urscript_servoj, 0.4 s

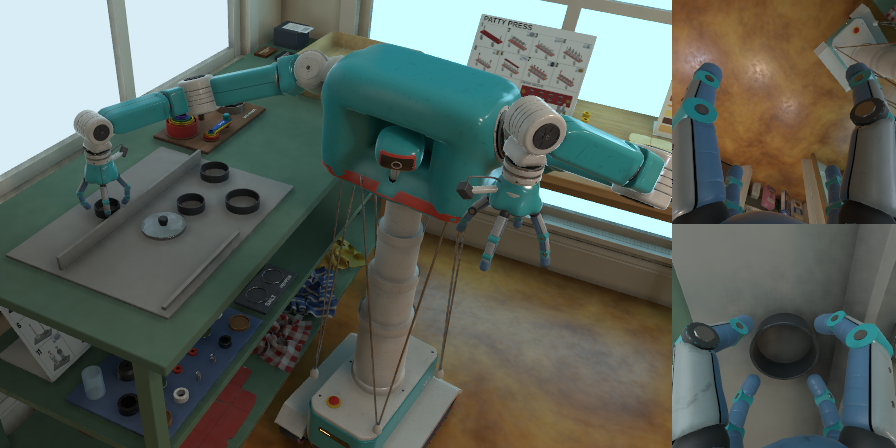R joints 34 65 -22 60 68 -90 -64, 459 -614 38, 0 0 -100, 58 82 0, 73, tips 0 -43 123, 44 0 123, 0 43 123, -43 0 123. L joints 88 80 -53 97 -72 113 -47, 422 370 367, 1 0 -100, 1 -100 0, 126, tips 0 73 123, 73 0 123, 0 -73 123, -73 0 123. Torso joints 475. Base. Camera 1299 575 987, -70 -42 -58, -56 83 7
servoj([0.5972, 1.1298, -0.3835, 1.0470, 1.1868, -1.5778, -1.1098]) # right
rq_move(108) # right
set_thumb([0.000, -0.043, 0.123]) # right
set_index([0.044, 0.000, 0.123]) # right
set_middle([0.000, 0.043, 0.123]) # right
set_ring([-0.043, 0.000, 0.123]) # right
servoj([1.5373, 1.3913, -0.9291, 1.6992, -1.2535, 1.9715, -0.8141]) # left
rq_move(0) # left
set_thumb([0.000, 0.073, 0.123]) # left
set_index([0.073, 0.000, 0.123]) # left
set_middle([0.000, -0.073, 0.123]) # left
set_ring([-0.073, 0.000, 0.123]) # left
set_torso([0.475])
set_base([0.000, 0.000, 0.0000])

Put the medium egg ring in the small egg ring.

servoj([0.5903, 1.1222, -0.3859, 1.0435, 1.1824, -1.5653, -1.1100]) # right
rq_move(111) # right
set_thumb([0.000, -0.041, 0.123]) # right
set_index([0.041, 0.000, 0.123]) # right
set_middle([0.000, 0.041, 0.123]) # right
set_ring([-0.041, 0.000, 0.123]) # right
